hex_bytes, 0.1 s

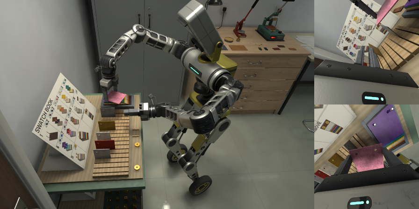R -221 763 960, 0 100 -1, 36 1 93, 89. L -123 774 827, -100 9 -3, 8 94 32, 14. Base. Camera 915, 3 65 76, 100 -5 0

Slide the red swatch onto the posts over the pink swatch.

8428AC81B7F17FF71351772D7CA82D78E750639DF8800800800
